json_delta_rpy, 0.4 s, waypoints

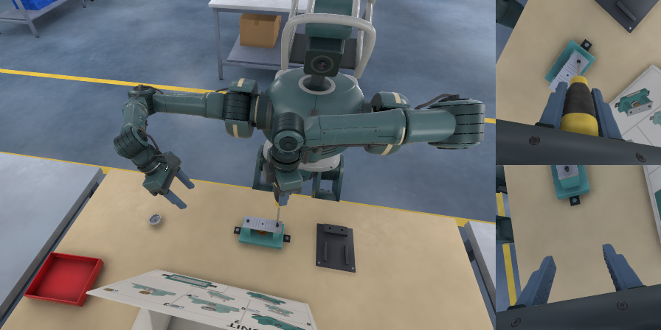R 325 -321 148, 1 50 -86, 100 1 1, 60. L 330 -59 216, 0 0 -100, 91 41 0, 29. Base. Camera 758 -59 790, -66 -13 -74, -18 98 -1

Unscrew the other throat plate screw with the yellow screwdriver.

{"right": {"position": {"x": 0.1, "y": 0.2, "z": -0.1}}, "left": {"position": {"x": -2.0, "y": 0.0, "z": 0.1}, "rotation": {"roll": -0.1, "pitch": 0.0, "yaw": -52.8}, "grip": 0.00}}
